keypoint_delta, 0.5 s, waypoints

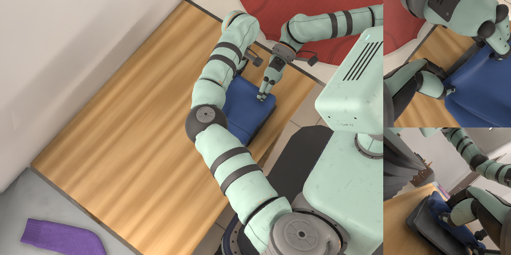R 202 1119 555, -33 82 -46, -47 -57 -67, 2, tips 14 33 103, 18 47 105, 8 48 105. L 124 1120 615, -33 82 -47, -48 -57 -67, 2, tips 13 -33 103, 18 -47 105, 4 -48 105. Base. Camera 1177, 1 92 38, 100 -1 0

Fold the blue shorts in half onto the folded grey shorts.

R503504504499496495503500501t505537476i498474484m496485492 L502503504504503502499498496t505464477i498525486m500514493 B500500500
